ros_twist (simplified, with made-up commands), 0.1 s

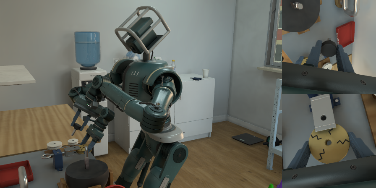R 367 -26 71, 61 1 -79, 2 -100 0, 79. L 440 170 267, 48 -16 -87, 78 -37 50, 32. Base. Camera 707 1333 679, -43 -88 -23, -90 44 1

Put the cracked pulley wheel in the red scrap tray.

right_twist: {linear: {x: -0.107, y: -0.005, z: 0.024}, angular: {x: 0.01, y: 0.04, z: 0.01}}
right_gripper: {position: 0.065}
left_twist: {linear: {x: 0.000, y: 0.000, z: 0.000}, angular: {x: 0.00, y: 0.00, z: 0.00}}
left_gripper: {position: 0.021}
cmd_vel: {linear: {x: 0.000, y: 0.000}, angular: {z: 0.00}}
